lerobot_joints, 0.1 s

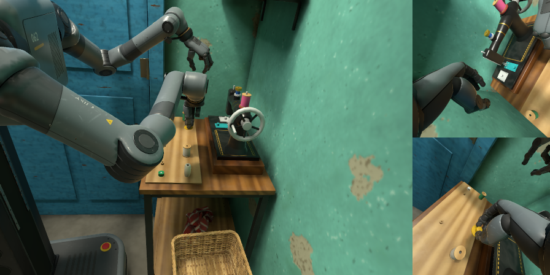R joints 50 20 -57 96 57 -63 -6, 513 138 126, 1 1 -100, 23 97 1, 6, tips 16 36 123, 25 61 125, 6 56 124, -14 42 56. L joints 21 48 -1 116 44 -87 -10, 592 351 284, 17 30 -94, -87 49 0, 31, tips 17 -22 123, 26 -70 124, 6 -71 124, -13 -40 67. Torso joints 658. Base. Camera 332 -662 548, 26 82 -50, 96 -25 10
{"right_j1.pos": 49.6, "right_j2.pos": 20.5, "right_j3.pos": -57.0, "right_j4.pos": 96.2, "right_j5.pos": 56.6, "right_j6.pos": -63.0, "right_j7.pos": -5.6, "right_grip.pos": 7, "right_thumb_x.pos": 16.4, "right_thumb_y.pos": 35.8, "right_thumb_z.pos": 123.0, "right_index_x.pos": 24.7, "right_index_y.pos": 60.9, "right_index_z.pos": 124.8, "right_middle_x.pos": 5.6, "right_middle_y.pos": 56.4, "right_middle_z.pos": 123.9, "right_ring_x.pos": -13.5, "right_ring_y.pos": 42.5, "right_ring_z.pos": 56.3, "left_j1.pos": 21.1, "left_j2.pos": 48.2, "left_j3.pos": -0.7, "left_j4.pos": 116.2, "left_j5.pos": 43.9, "left_j6.pos": -86.6, "left_j7.pos": -9.8, "left_grip.pos": 33, "left_thumb_x.pos": 17.3, "left_thumb_y.pos": -22.5, "left_thumb_z.pos": 123.5, "left_index_x.pos": 25.6, "left_index_y.pos": -70.1, "left_index_z.pos": 124.3, "left_middle_x.pos": 5.6, "left_middle_y.pos": -70.8, "left_middle_z.pos": 124.0, "left_ring_x.pos": -13.1, "left_ring_y.pos": -40.1, "left_ring_z.pos": 66.6, "t1.pos": 657.9, "forward.pos": 0.0, "left.pos": 0.0, "turn_left.pos": 0.0}

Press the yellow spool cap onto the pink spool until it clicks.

{"right_j1.pos": 53.3, "right_j2.pos": 22.2, "right_j3.pos": -52.6, "right_j4.pos": 96.2, "right_j5.pos": 59.8, "right_j6.pos": -66.9, "right_j7.pos": -4.2, "right_grip.pos": 0, "right_thumb_x.pos": 17.4, "right_thumb_y.pos": 43.7, "right_thumb_z.pos": 120.9, "right_index_x.pos": 24.7, "right_index_y.pos": 54.8, "right_index_z.pos": 122.8, "right_middle_x.pos": 5.6, "right_middle_y.pos": 53.7, "right_middle_z.pos": 122.9, "right_ring_x.pos": -13.4, "right_ring_y.pos": 42.2, "right_ring_z.pos": 56.6, "left_j1.pos": 21.0, "left_j2.pos": 48.2, "left_j3.pos": -0.7, "left_j4.pos": 116.2, "left_j5.pos": 43.9, "left_j6.pos": -86.6, "left_j7.pos": -9.8, "left_grip.pos": 33, "left_thumb_x.pos": 17.2, "left_thumb_y.pos": -22.6, "left_thumb_z.pos": 123.5, "left_index_x.pos": 25.9, "left_index_y.pos": -69.7, "left_index_z.pos": 124.3, "left_middle_x.pos": 5.6, "left_middle_y.pos": -70.8, "left_middle_z.pos": 124.0, "left_ring_x.pos": -13.2, "left_ring_y.pos": -40.2, "left_ring_z.pos": 65.8, "t1.pos": 657.9, "forward.pos": 0.0, "left.pos": 0.0, "turn_left.pos": 0.0}
